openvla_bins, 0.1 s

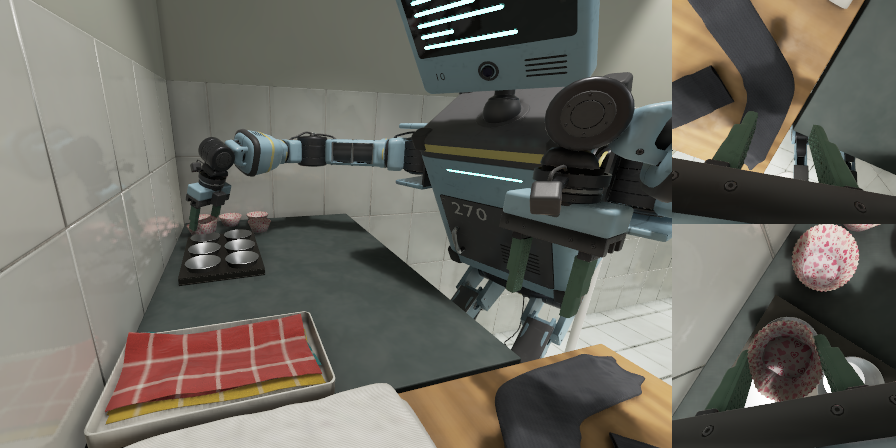R -377 -5 906, -34 84 42, 43 -26 86, 62. L 254 86 394, -3 95 30, -51 -27 82, 55. Base. Camera 357, 3 -95 -30

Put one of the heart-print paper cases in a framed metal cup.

128 130 129 128 128 128 141 128 128 128 128 128 128 127 128 128 128
